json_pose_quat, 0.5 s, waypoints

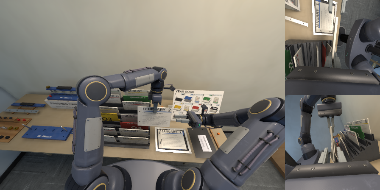R 387 -198 1071, 0 100 0, 94 0 -35, 28. L 406 -54 1119, -34 0 -94, -94 0 34, 5. Base. Camera 55 3 1594, 71 4 -70, 5 -100 0
{"right": {"position": [0.387, -0.198, 1.071], "rotation": [0.579, -0.580, -0.404, -0.406], "gripper": 0.028}, "left": {"position": [0.406, -0.054, 1.119], "rotation": [0.122, 0.696, -0.697, -0.123], "gripper": 0.005}, "base": [0.000, 0.000, 0.000]}

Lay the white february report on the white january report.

{"right": {"position": [0.387, -0.136, 1.071], "rotation": [0.583, -0.577, -0.401, -0.407]}, "left": {"position": [0.406, -0.055, 1.119], "rotation": [0.122, 0.695, -0.697, -0.123], "gripper": 0.000}}
